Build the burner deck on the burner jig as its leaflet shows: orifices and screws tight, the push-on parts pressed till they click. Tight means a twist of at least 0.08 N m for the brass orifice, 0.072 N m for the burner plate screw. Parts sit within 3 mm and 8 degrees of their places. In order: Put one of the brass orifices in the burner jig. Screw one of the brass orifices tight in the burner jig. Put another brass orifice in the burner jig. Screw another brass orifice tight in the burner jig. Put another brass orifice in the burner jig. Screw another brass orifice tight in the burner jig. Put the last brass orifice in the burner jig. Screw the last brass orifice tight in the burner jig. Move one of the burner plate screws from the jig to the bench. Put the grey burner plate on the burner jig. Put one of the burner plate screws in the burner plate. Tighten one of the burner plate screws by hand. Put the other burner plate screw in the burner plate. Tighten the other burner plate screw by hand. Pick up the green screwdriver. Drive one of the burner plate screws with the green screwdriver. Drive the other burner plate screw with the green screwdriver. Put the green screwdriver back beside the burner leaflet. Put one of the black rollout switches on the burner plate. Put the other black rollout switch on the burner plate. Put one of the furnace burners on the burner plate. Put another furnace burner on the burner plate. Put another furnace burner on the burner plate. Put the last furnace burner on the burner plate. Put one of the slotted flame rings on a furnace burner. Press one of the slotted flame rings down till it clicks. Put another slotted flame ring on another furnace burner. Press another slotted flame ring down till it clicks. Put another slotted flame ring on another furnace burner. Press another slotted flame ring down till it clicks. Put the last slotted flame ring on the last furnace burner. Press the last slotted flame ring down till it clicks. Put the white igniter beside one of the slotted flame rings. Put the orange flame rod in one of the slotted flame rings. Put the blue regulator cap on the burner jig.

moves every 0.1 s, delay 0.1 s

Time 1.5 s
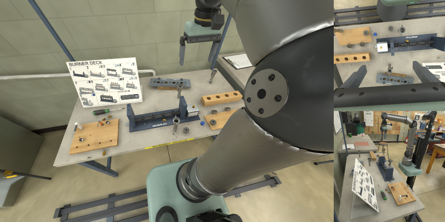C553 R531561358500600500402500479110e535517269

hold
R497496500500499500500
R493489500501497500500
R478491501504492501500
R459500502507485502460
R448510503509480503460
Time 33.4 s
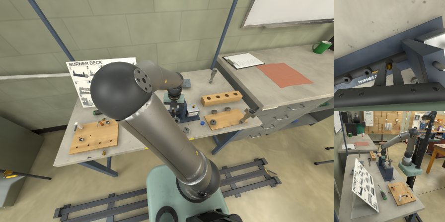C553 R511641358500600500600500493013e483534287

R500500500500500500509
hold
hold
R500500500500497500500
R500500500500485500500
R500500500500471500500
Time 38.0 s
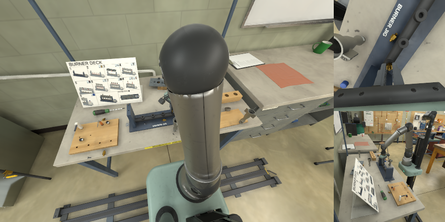C553 R511641358500600500433500574013e512523290

R500500500500549500500
R500500500500549500500e484503497
R500500500500550500500
R500500500500549500500
R500500500500549500500
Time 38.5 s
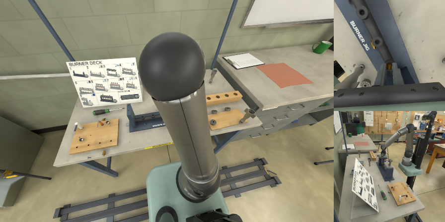C553 R511642358500600500523500597013e504525289

R500500500500548500500
R500500500500542500500
R500499500500533500500
R500499500500519499500
R500500500500507500500
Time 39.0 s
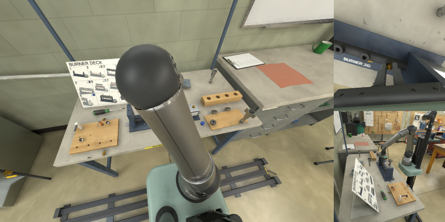C553 R511642358500600500583500556014e495528288

R500500500500502500500
hold
hold
R500500500500501500510
R500500500500501500508
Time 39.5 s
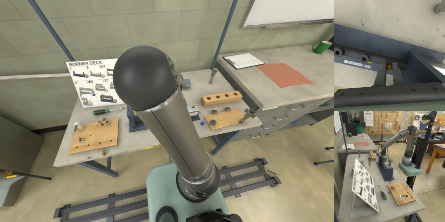C553 R511642358500600500585500553014e494529288

hold
R500500500500500500500
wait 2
R500491499
R499482498500499500500e505495488
R490473494500492500500
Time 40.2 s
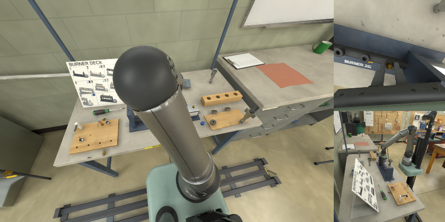C553 R511640358500600500585500553022e495528286

R480469488500484500500
R473473482500477500500
R467482479500472500505
R463490477500471500500
R463493476499470500500
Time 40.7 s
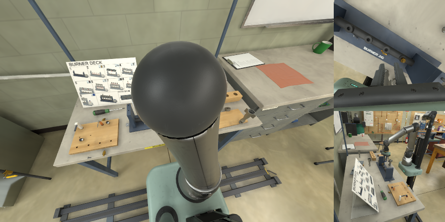C553 R500626350500600501562500578026e507521273

R463495477499470500500
R464497477500470500500
R464499476500470500500
R463500476500470500500
R463501477500470500500
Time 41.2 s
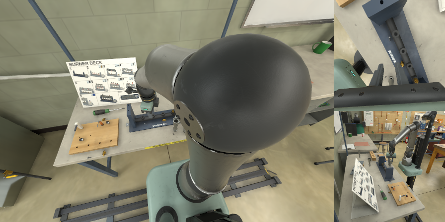C553 R479624337500600500509500600027e517519269

R464502477499470501500
R464504476499471501500
R464505477500471500500
R463505477500470500500
R463506477500470500500
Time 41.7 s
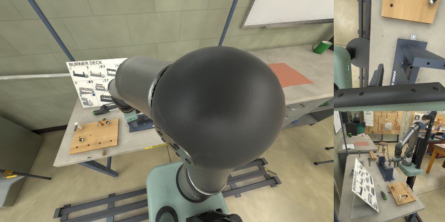C553 R459625324500600500453500588027e510520266

R464508477500471501500
R464509476499470501500e477508491
R464510476499470500500
R463512476500470500500
R464515478500470500500
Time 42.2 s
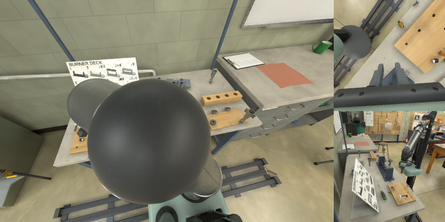C553 R439630310500600500412500547027e498524261

R464518478500471501500
R465523478500472501500
R470526480500475500500
R480525487500484500500
R491519494500492501500
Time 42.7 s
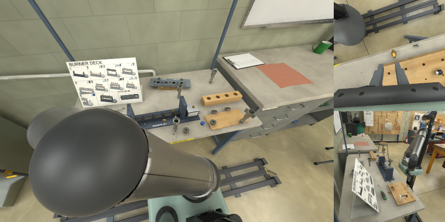C553 R420641298501600500400501494027e483532259

R497510498
hold
hold
hold
R500505501
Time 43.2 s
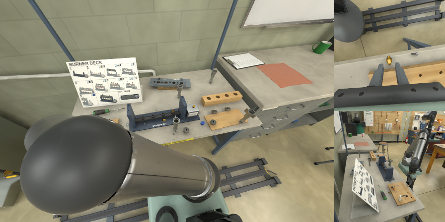C553 R417647296500600500401500487027e480534259

R501512501
R501519500499500499500
R500523500
R500520501500500500500
R500512500e493506498
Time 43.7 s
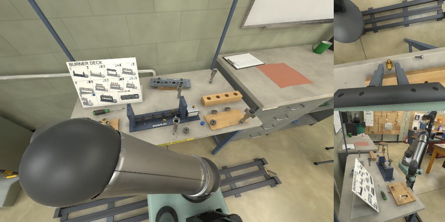C553 R417656297501600500401501487027e475537260

R500505500
hold
hold
R500500499500500500473
hold
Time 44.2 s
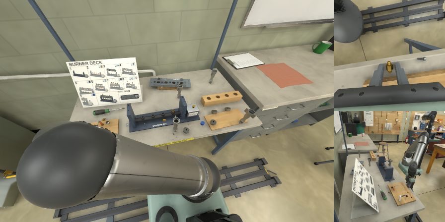C553 R417658297500600500401500487026e473539260

hold
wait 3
R500492501
R501484501500497500500
R505482503500488500500
R509485505500478500500
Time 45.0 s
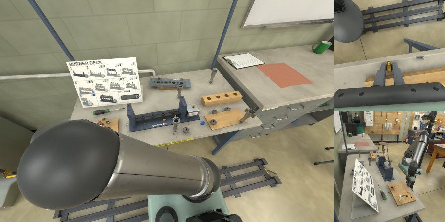C553 R417654297500600500401500485015e476537260

R512489506500473500500
R512492506500471500500
R512494507500470500500
R512495507500470499500
R512495507500471499500
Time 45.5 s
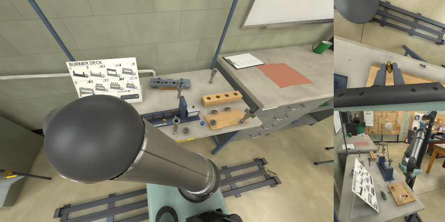C553 R424648300500600500421500439015e484531266

R512496507500471500500e510494507
R512497507500470500500e510495506
R512498506500471500500e510495508
R512498507500471500500e510495509
R512499507500470500500e509496508
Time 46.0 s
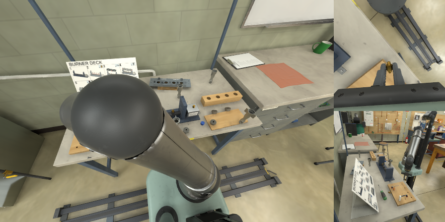C553 R430646304500600500467500406015e490528271

R512500506500470500500
R512500506500471500500
R512501507500471500500
R512502507500470500500
R512504506500471500500
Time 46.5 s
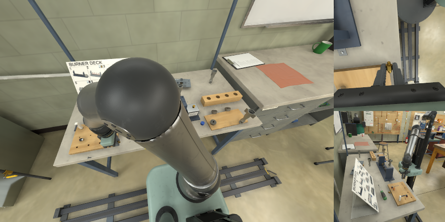C553 R437646308500600500524500403015e495526275

R511508506500473500500
R507517504500481500500
R504524502500491500500
R501521500500497500500
R500514500
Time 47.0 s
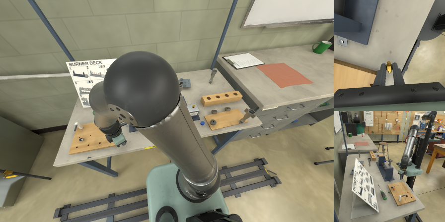C553 R442654310500600500560500420015e494527280

R500507500
R500502500
hold
hold
R500500500500500500514
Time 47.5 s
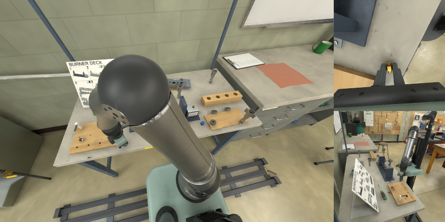C553 R442657310500600500561500421015e491529281

hold
hold
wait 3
R500491500
R500483500501500498500
R501482500507499491500
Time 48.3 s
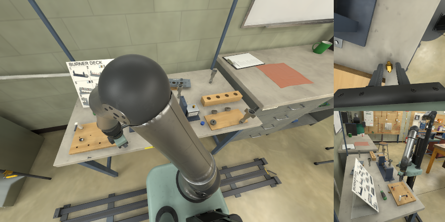C553 R442656310500600500561500421029e492528281

R500485500513499483500e484504475
R500488500517500478500e472511472
R500490501519501475497e467518473
R500491501519500475500e464523475
R500493501518500477500e465524477
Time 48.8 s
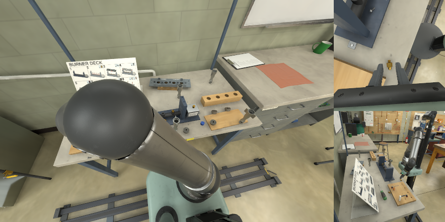C553 R442648310531592523561500421026e483532269

R500496501513500483500
R500500500508500489500
R501500500505500494500
R500500500502500498500
hold
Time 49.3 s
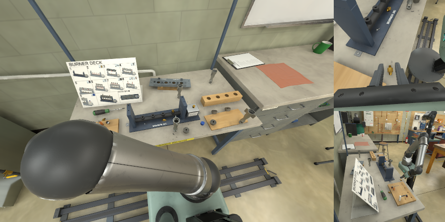C553 R442646311554573542561500421026e471541261

hold
R500506499
R500512500
R500518500
R501521500
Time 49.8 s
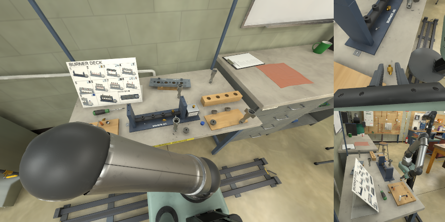C553 R442648311554573542561500421026e470542261

R500518500
R500512500
hold
R500501500
R500500500500500500474
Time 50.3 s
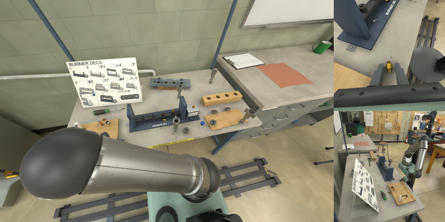C553 R442656310554573542561500421026e465546261

hold
hold
hold
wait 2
R500491500
R500480501
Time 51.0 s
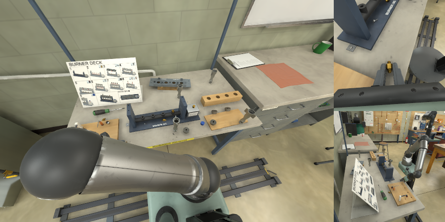C553 R442656310554573542561500421015e465546261

R502465503498500503500
R504454506495500506500e537469506
R508449512491499511500e549464512
R511451517488499515500e559463518
R514457523484499520500e563468520
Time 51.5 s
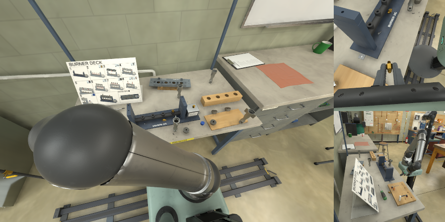C553 R444636313546581536562500421015e482532265

R514464525482499523500
R514471525481499524500
R515478524480498524500
R515485525480498524500
R515489525481498524500
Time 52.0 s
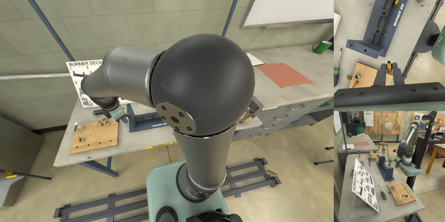C553 R452617327506600504564499423015e513520274

R514494525481498523500
R514500525480498523500
R515510525479498524500
R515519524480499523500
R512532521485499519500
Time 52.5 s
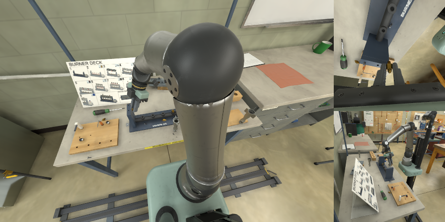C553 R460616341463587466567499425015e512522287

R508541515489499514500e477527549
R505536507494500508500e482521534
R502524502
R501511500500500500500
R500504500
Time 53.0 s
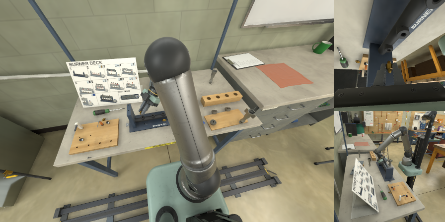C553 R464634348446569451567500426015e502533309

hold
hold
R499505500
R499511499
R499513499
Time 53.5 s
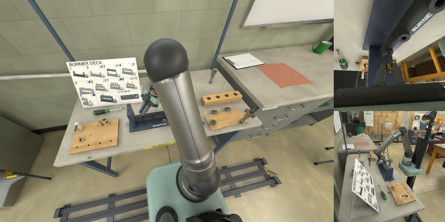C553 R464635348446569451567500426015e501534310

R500512500
R501510500
R500507500
hold
hold
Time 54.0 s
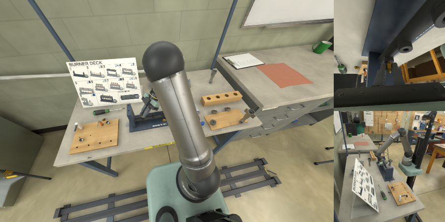C553 R464641347446569451567500426015e500537313

R499501499500500500511
hold
hold
hold
hold
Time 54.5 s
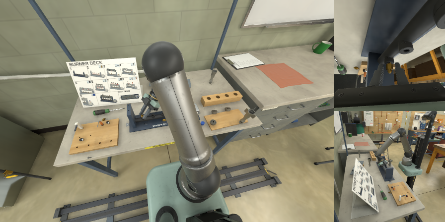C553 R464642347446569451567500426026e500537313

hold
R500499500503502497500
R500499501505504494500
R500498500508508490500
R500498500511512485500
R500498499512514482500
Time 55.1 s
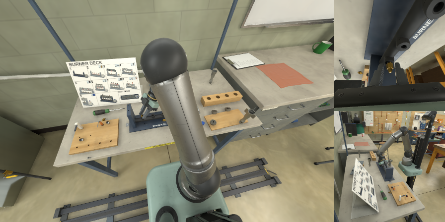C553 R464641347451579463560500420026e501533306

R500500500512514480500
R500500500512514478500e496490465
R500499500511515478500
R500500500508514479500
R500501500506513480500
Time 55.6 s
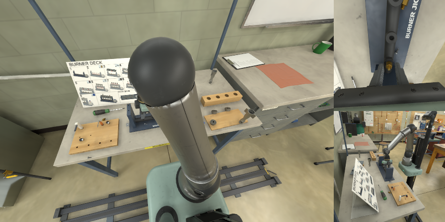C553 R464641347480598492535500406026e500526287

R499501500505510485500
R500500500503506491500
R501500500501502495500
hold
R500500500500500500500
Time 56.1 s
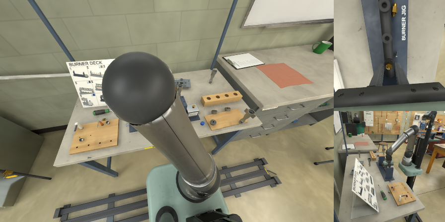C553 R464641347500600500523500403026e493528281

hold
hold
R500501501500503500500e496502498
R500501501500505500500
R500501501500505500500
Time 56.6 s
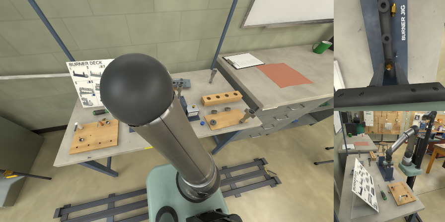C553 R464641348500600500520500402026e492528281

R501501501500505500500
R500501500500503500500
hold
R500500500
R500500500500500500474
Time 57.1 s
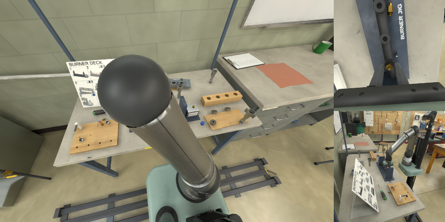C553 R464641348500600500515500401026e491528281

hold
hold
hold
R500500500500502500500
R500500500500514500500
R500500500500527500500
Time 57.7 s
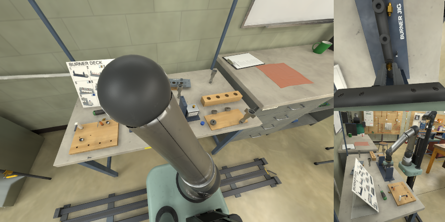C553 R464641348500600500511500401013e491528280

R500500500500538500500e488505492
R500500500500546500500
R500500500500549500500e483508489
R500500500500549500500
R500500500500549500500
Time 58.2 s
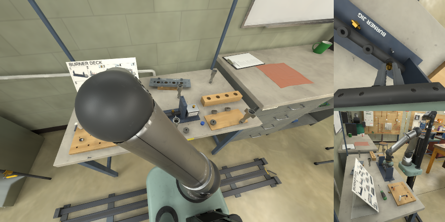C553 R464641348500600500435500424013e485531276

R500500500500549500500e481512489
R500500499500549500500
R500500499500549500500e479515488
R500500499500549500500
R499500499500549500500e479517489
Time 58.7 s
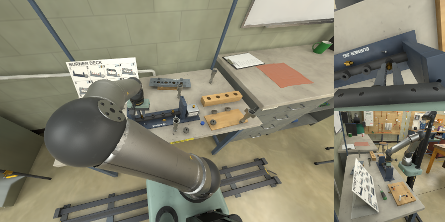C553 R465641348500600500400500509013e475538270

R499499499500549500500
R499499499500549500500e480520490
R499499500500549501500
R499499500500549501500e481521492
R499499500500550500500
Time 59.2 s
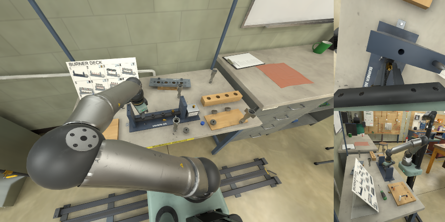C553 R465641348500600500449500586013e463548264

R499499500500550500500
R499499500500549500500e484521494
R498499500500548500500
R498499500501542500500
R499499501501533500500e491515497
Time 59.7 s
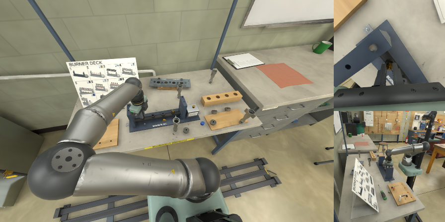C553 R465642347500600500540500592013e454560261

R499499501500518501500
hold
hold
R499499501500500500510
R499499501500500500509
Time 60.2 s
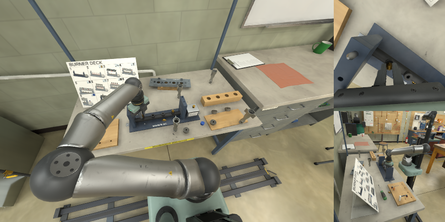C553 R465641348500600500560500580013e452564260

hold
hold
R500501500500497500500
R500501500500485500500
R500500500500472500500
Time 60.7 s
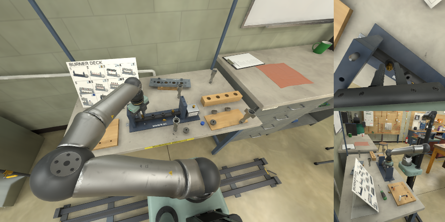C553 R464641348500600500556500583022e452564260

R501500500500460500500e511484502
R500500499500452500500
R500499500500450500500e515478504
R500499500500450500500
R500500500500450500500e517479507
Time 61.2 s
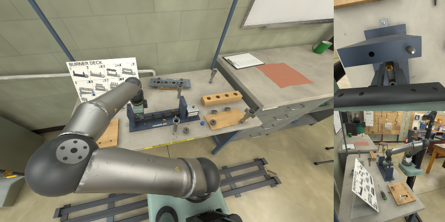C553 R464641348500600500476500597022e458554262

R500500500500449500500
R500500500500449500500
R500500500500449500500e520481510
R500500500500449500500
R500499500500450500500e520484511
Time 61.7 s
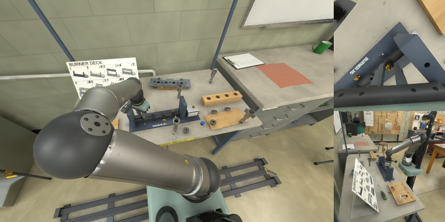C553 R464641348500600500406500533022e469542267

R500499500500450500500
R500500500500449500500
R500500500500450500500e519488512
R500500500500450500500
R500500500500449500500e517491511
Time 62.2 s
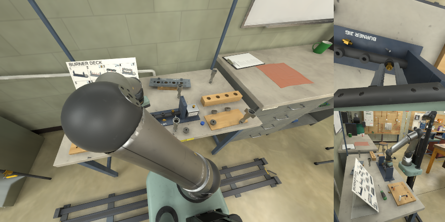C553 R464641348500600500420500440022e481534273

R501499501500449500500
R499500500500449500500
R500500500500450500500e514493509
R500500500500450500500
R500500499500450500500
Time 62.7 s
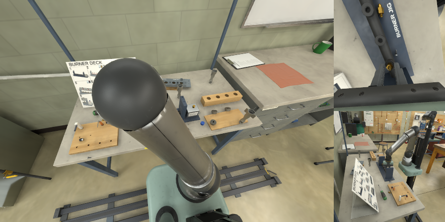C553 R464641348500600500505500400022e490529280

R500500500500449500500e511496507
R500500500500449500500
R500500500500449500500
R501499500500451500500
R500500500500457500500e507498504
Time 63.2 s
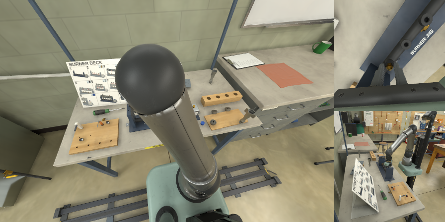C553 R464641348500600500586500449022e497527284

R500500500500466500500
R499500500500481500500
R500500500500494501500
hold
hold
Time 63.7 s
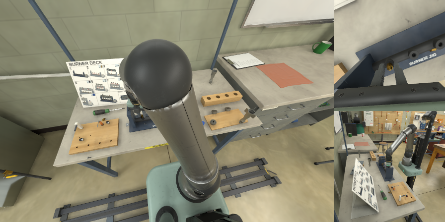C553 R464641348500600500599500489022e499526286

R500500500500500500478
hold
hold
hold
R499500501500503500500
R499500501500515500500
